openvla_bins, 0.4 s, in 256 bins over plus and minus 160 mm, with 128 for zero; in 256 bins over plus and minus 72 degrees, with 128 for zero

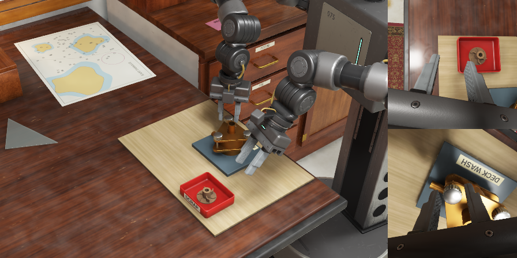R 103 -37 1617, -1 79 62, 98 14 -16, 35. L 126 86 1329, -52 79 32, -41 -56 72, 37. Base. Camera 1065, 1 -79 -62

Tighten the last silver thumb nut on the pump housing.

128 128 128 129 57 72 81 128 128 128 128 128 128 86 128 128 128
